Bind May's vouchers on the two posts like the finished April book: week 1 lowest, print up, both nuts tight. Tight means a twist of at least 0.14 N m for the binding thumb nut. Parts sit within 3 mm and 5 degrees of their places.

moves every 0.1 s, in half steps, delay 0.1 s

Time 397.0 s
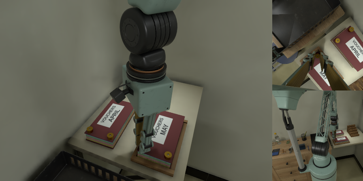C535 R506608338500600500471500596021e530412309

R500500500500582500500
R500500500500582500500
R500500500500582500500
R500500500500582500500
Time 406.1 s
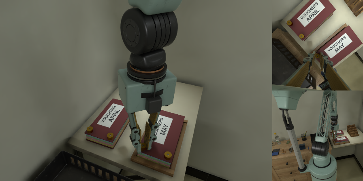C535 R506609339500600500597500526019e530412309

R500500500500582500500
R500500500500582500500
R500500500500582500500
R500500500500582500500
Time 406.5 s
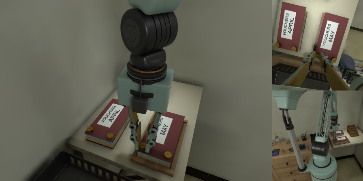C535 R506609339500600500594500465019e530412309

R500500500500582500500
R500500500500582500500
R500500500500582500500
R500500500500582500500
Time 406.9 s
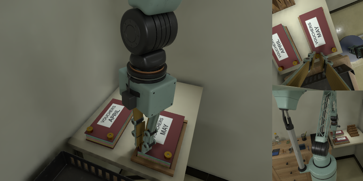C535 R506609339500600500563500422019e530412309

R500500500500582500500
R500500500500582500500
R500500500500582500500
R500500500500582500500
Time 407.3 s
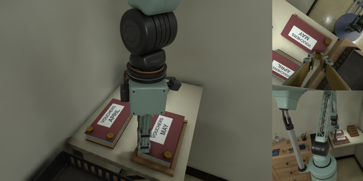C535 R506609339500600500498500400019e530412309

R500500500500582500500
R500500500500582500500
R500500500500566500510
R500500500500534500508
